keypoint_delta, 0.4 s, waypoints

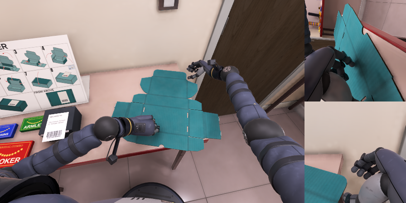R 208 572 606, -66 74 16, 9 -14 99, 42, tips 15 18 125, 21 76 125, 4 75 125, -12 76 122, -28 78 109. L -20 572 280, 8 82 57, -99 1 11, 53, tips 12 0 124, 14 -91 126, 6 -44 74, -10 -41 66, -21 -39 59. Base. Head 9 54. Camera 587, 0 81 58, 100 0 0

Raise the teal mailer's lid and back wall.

R500517501499501500500501500t500499500r500500500l500500500 L501510503511503494481505498t505488501i503509501m500500498r500500498l500500499
